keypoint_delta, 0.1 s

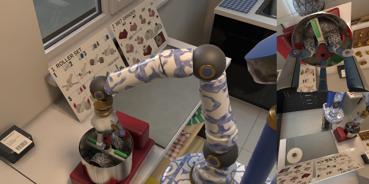R -110 872 697, -1 100 0, -97 -1 -22, 31, tips 0 -22 145, 20 11 146, -21 14 146. Base. Camera 1961, 1 67 74, 100 -1 0

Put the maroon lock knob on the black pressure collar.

R497501500488499480518500522t499523488i468485479m535480474 B500500500
